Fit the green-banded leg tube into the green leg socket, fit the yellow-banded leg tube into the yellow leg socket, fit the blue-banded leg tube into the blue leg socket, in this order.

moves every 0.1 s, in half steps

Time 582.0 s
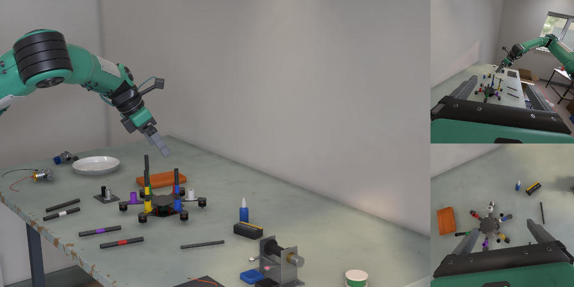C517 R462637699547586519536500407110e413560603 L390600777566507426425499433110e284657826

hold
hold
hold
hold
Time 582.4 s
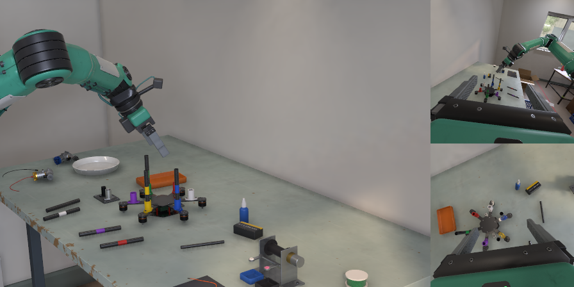C517 R461637698547586518536500407110e413560603 L390600777566507426425499433110e284657826

hold
hold
hold
hold
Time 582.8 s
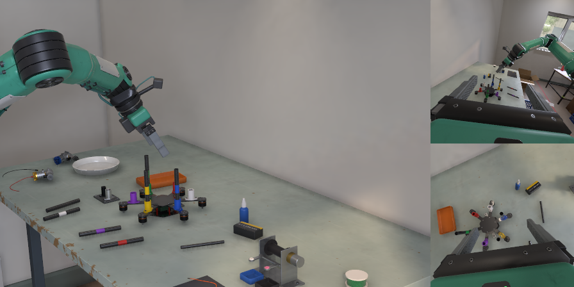C517 R461637698547586518536500407110e413560603 L390600777566507426425499433110e284657826

done
